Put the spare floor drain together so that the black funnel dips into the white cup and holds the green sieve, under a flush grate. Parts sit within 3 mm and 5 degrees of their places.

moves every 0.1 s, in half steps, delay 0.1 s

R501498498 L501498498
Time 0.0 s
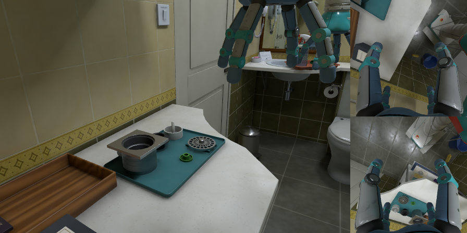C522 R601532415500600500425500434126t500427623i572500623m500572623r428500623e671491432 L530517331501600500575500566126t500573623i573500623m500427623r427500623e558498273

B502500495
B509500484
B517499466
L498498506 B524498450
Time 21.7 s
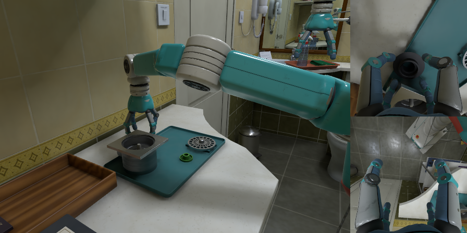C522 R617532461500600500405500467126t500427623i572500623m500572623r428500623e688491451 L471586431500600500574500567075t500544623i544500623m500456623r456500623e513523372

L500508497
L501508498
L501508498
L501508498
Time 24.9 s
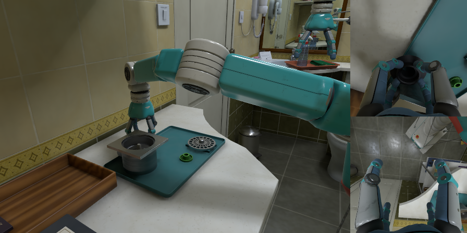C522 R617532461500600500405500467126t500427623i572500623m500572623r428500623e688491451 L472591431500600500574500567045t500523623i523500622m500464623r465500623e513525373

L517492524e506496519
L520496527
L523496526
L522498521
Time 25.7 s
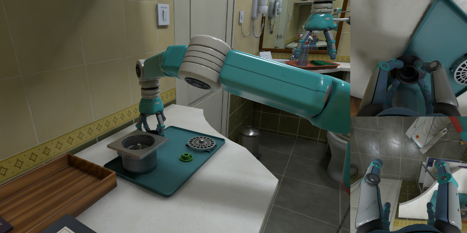C522 R617532461500600500405500467126t500427623i572500623m500572623r428500623e688491451 L479591440500600500574500567045t500523623i523500623m500464623r465500623e515524378

hold
L501498496500504500500t500495498i493500497m500510498r509500498
L500498493500508500500t500499500i498500500m500502500r502500500
L499498492500514500500t500501500i501500500m500499500r499500500
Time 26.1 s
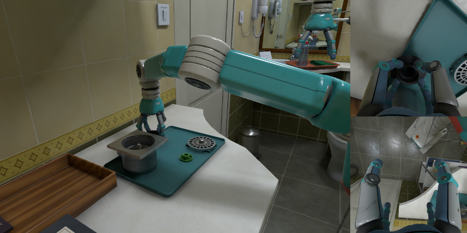C522 R617532461500600500405500467126t500427623i572500623m500572623r428500623e688491451 L479591440500600500576500565046t500523623i524500623m500464623r464500623e515524378

L500498490500518500500t500502500i502500500m500498500r498500500
L500498490500518500500t500503500i503500500m500497500r497500500
L499498492501516498500t500507500i507500500m500495500r495500500
L499498494501510498500t500514500i514500500m500491500r491500500
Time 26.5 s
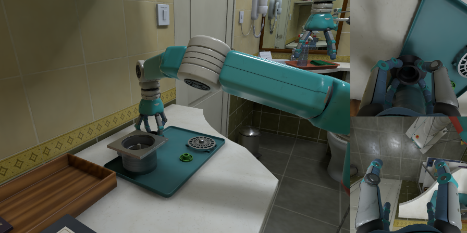C522 R617532461500600500405500467126t500427623i572500623m500572623r428500623e688491451 L478591438500600500584500554053t500527623i527500623m500461623r461500623e514524376

Lm500494500r494500500
L501496498m500499500r498500500
Lm500503500r503500500
L500496497t500495500i495500500m500504500r504500500
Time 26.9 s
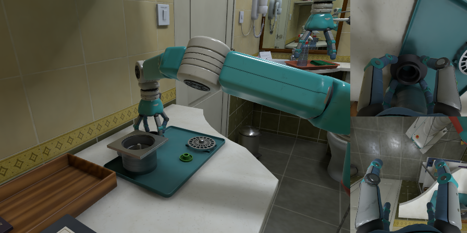C522 R617532461500600500405500467126t500427623i572500623m500572623r428500623e688491451 L478591438501600500585499553069t500539623i539500623m500456623r457500623e514524376

L499496492500500503500t500495500i495500500m500505500r505500500
L499496487t500495500m500505500r505500500
L501496488t500495500i495500500m500505500r505500500
Lt500495500i495500500m500505500r505500500
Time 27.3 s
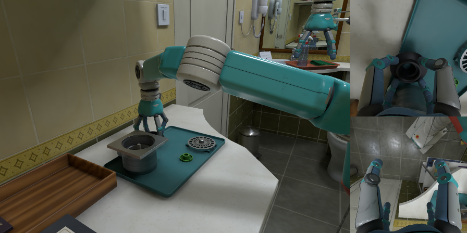C522 R617532461500600500405500467126t500427623i572500623m500572623r428500623e688491451 L478591436499600500585500553059t500533623i534500623m500462623r462500623e514524373

Lt500495500i495500500m500505500r506500500
Lt500495500i495500500m500505500r506500500
Lt500495500i495500500m500506500r506500500
Lt500497500i498500500m500506500r506500500
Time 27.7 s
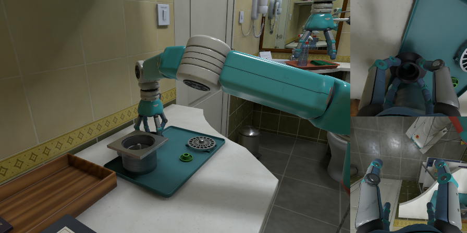C522 R617532461500600500405500467126t500427623i572500623m500572623r428500623e688491451 L478591436499600500585500553049t500528624i530500623m500466624r467500624e514523373

Lt500497499i496500499m500505499r505500499
Lt500493498i490500497m500510497r510500497
Lt500489495i484500494m500516494r516500494
Li484500494
hold
L501496498
L501486498
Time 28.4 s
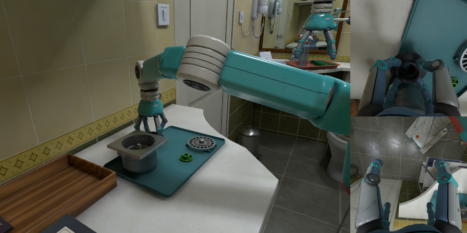C522 R617532461500600500405500467126t500427623i572500623m500572623r428500623e688491451 L478591436500600500585500553046t500527623i528500623m500468623r469500623e514524373

L501474498
L498454499
L498438499
L501426496
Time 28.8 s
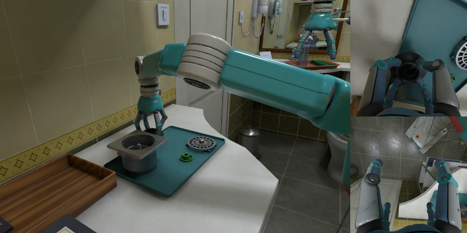C522 R617532461500600500405500467126t500427623i572500623m500572623r428500623e688491451 L478584436500600500585500553046t500527623i528500623m500468623r469500623e514521373

L501420491
L496428475e506472485
L493442458
L490462439
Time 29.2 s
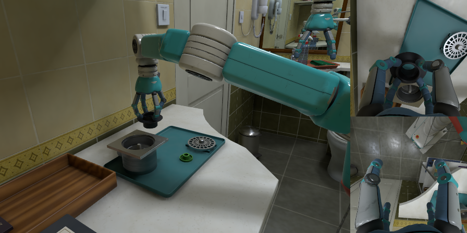C522 R617532461500600500405500467126t500427623i572500623m500572623r428500623e688491451 L477569432500600500585500553046t500527623i528500623m500468623r469500623e515516368

L486478426
L485490421
L485496421
L486502424
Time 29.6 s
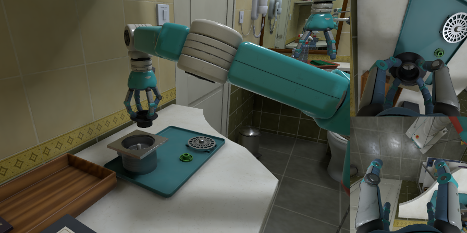C522 R617532461500600500405500467126t500427623i572500623m500572623r428500623e688491451 L474565417500600500585500553046t500527623i528500623m500468623r469500623e514517353

L487508432
L492514455
L496518478
L500512490
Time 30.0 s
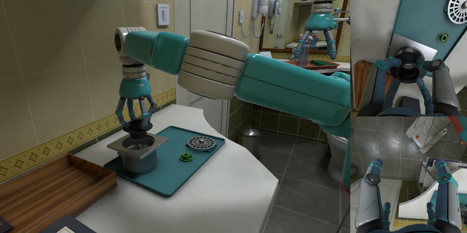C522 R617532461500600500405500467126t500427623i572500623m500572623r428500623e688491451 L472568405500600500585500553046t500527623i528500623m500468623r469500623e514520344

hold
hold
hold
L500498500
L500502503
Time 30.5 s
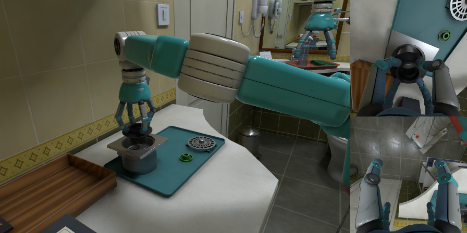C522 R617532461500600500405500467126t500427623i572500623m500572623r428500623e688491451 L472569404500600500585500553046t500527623i528500623m500468623r469500623e514520344

L501504506
L500506503
L500508500
L501508498
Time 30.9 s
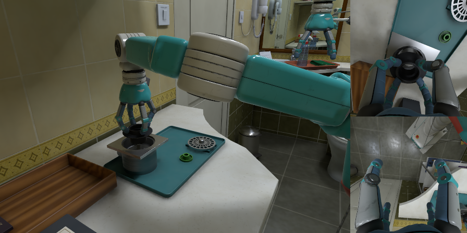C522 R617532461500600500405500467126t500427623i572500623m500572623r428500623e688491451 L472571405500600500585500553046t500527623i528500623m500468623r469500623e513520345

L501506498
L501506498
L501508498
L500508497
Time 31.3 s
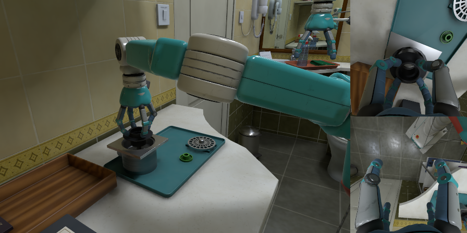C522 R617532461500600500405500467126t500427623i572500623m500572623r428500623e688491451 L472573405500600500585500553046t500527623i528500623m500468623r469500623e513521344

L500506497t500490497i485501495m501515496r515501495
L501506498i485501495m501515496r515501495
L501508498i485501495m501515496r515501495
L501508498i485501495m501515496r515501495
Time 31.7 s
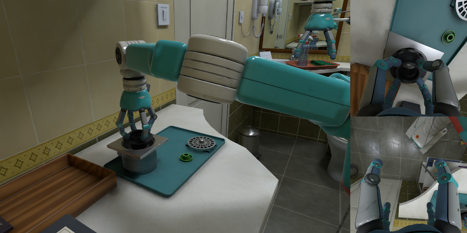C522 R617532461500600500405500467126t500427623i572500623m500572623r428500623e688491451 L472575405500600500585500553046t500527623i528500623m500468623r469500623e513521344

L501508498i485501495m501515496r515501495
L500506500i485501494m501515495r515501495
L500506500i485501494m501515495r515501495
L501508498i485501495m501515495r515501495
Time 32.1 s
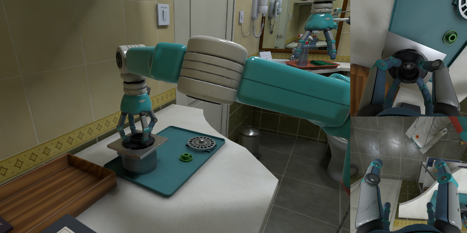C522 R617532461500600500405500467126t500427623i572500623m500572623r428500623e688491451 L472578405500600500585500553046t500527623i528500623m500468623r469500623e513521344

L501508498i485501495m502515496r515501495
L501506498i485501495m502515496r515501495
L501506498i485501495m502515496r515501495
L501508498i485501495m502515495r515502495
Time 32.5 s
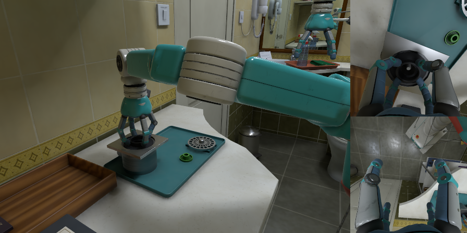C522 R617532461500600500405500467126t500427623i572500623m500572623r428500623e688491451 L472580405500600500585500553046t500527623i528500623m500468623r469500623e513522344

L501508498i485502495m502515495r515502495
L501508498i485502495m502515495r515502495
L501506498i485502495m502515496r515502495
Li485502495m502515496r515502495
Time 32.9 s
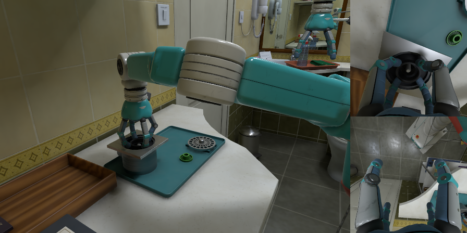C522 R617532461500600500405500467126t500427623i572500623m500572623r428500623e688491451 L472582405500600500585500553046t500527623i528500623m500468623r469500623e513522344

Li485502495m502515496r515502495
L498498499i485502495m502515495r515502495
Li485502495m502515495r515502495
Lt500492497i488501496m501511496r512501496
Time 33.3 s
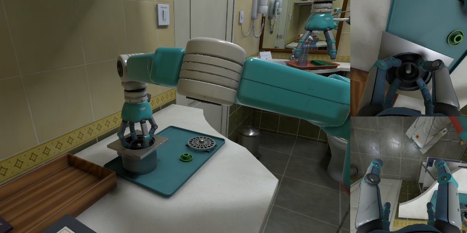C522 R617532461500600500405500467126t500427623i572500623m500572623r428500623e688491451 L472583405500600500585500553046t500527623i528500623m500468623r469500623e513522345

L501496498t500497499i496500499m500504499r504500499
Lt500501500i501500500m500499500r499500500
L501494498t500502500i502500500m500498500r498500500
L501492498t500503500i503500500m500497500r497500500
L501486498t500503500i503500500m500497500r497500500
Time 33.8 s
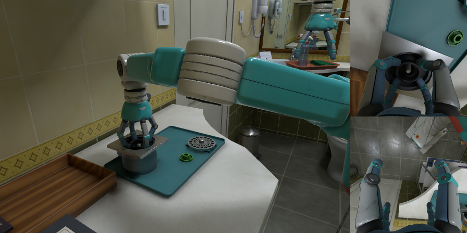C522 R617532461500600500405500467126t500427623i572500623m500572623r428500623e688491451 L472582405500600500585500553051t500530623i531500623m500465623r466500623e513522344

L501478498
L509464501t500503500i502500500m500501500r500500499
L521456505i502500500r501500500
L544466507500496500500t500502500
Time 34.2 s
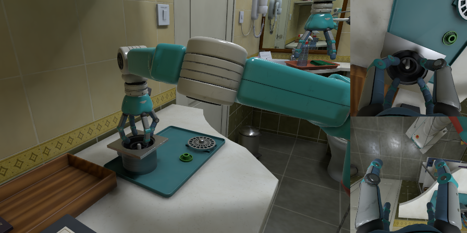C522 R617532461500600500405500467126t500427623i572500623m500572623r428500623e688491451 L474576405500600500585500553055t500533623i533500623m500465623r465500623e513521343

L568480512500494500500
L586490517500492500500
L598496521500490500500
L595500518500488500500
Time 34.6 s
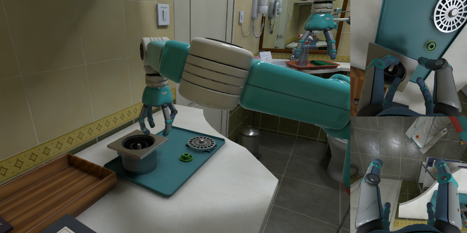C522 R617532461500600500405500467126t500427623i572500623m500572623r428500623e688491451 L492573409499600500581501558055t500534623i534500623m500465623r466500623e514521340

L583504515501490498500
L561522511501492498500
L537540507501494498500
L518560503500496497500
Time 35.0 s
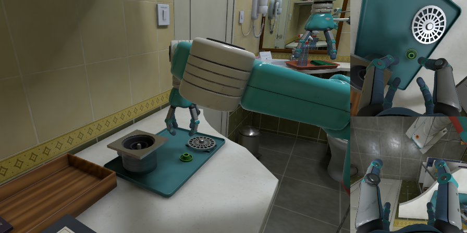C522 R617532461500600500405500467126t500427623i572500623m500572623r428500623e688491451 L505579412499600500578501563055t500534623i534500623m500465623r466500623e514522339

L506570499
L501558498e499498509
L501538498
L500516500502500501500
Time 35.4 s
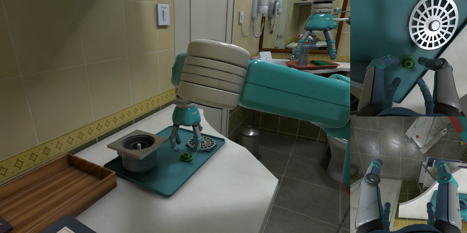C522 R617532461500600500405500467126t500427623i572500623m500572623r428500623e688491451 L506591412500600500577500564055t500534623i534500623m500465623r466500623e513522341

hold
hold
hold
Lt500496500i496500500m500504500r504500500
L501502498t500489500i488500500m500512500r512500500
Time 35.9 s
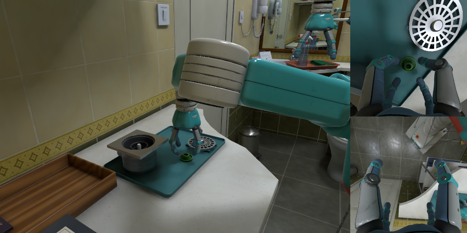C522 R617532461500600500405500467126t500427623i572500623m500572623r428500623e688491451 L506592412500600500577500564054t500534623i534500623m500466623r466500623e513522341

L501506498t500497499i495500499m500505499r505500499
L500508497t500498500i498500500m500502500r503500500
L500508497t500496500i495500500m500505500r505500500
L501508498t500495499i494500499m500506499r506500499
